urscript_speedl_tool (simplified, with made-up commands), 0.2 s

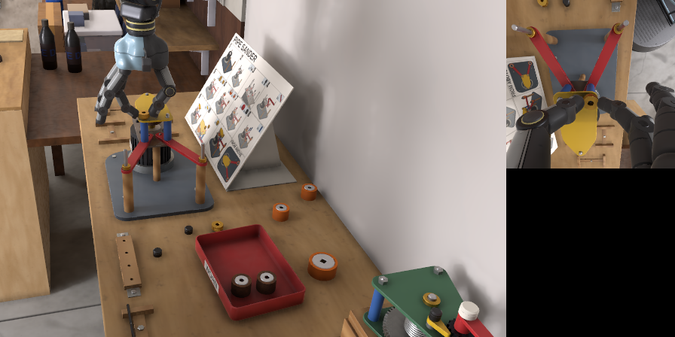R -210 527 1130, 1 100 0, -97 0 -23, 19, tips 0 -22 175, 30 94 177, 0 20 178, -30 98 176. Camera 1572, 4 51 86, 100 -7 0

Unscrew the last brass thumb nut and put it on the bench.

speedl(in_tool([0.001, -0.001, 0.000, -0.01, 0.01, -1.73]), a=5)
rq_move(248)
set_thumb([0.000, 0.000, 0.000])
set_index([0.000, 0.000, 0.000])
set_middle([0.000, 0.000, 0.000])
set_ring([0.000, 0.000, 0.000])
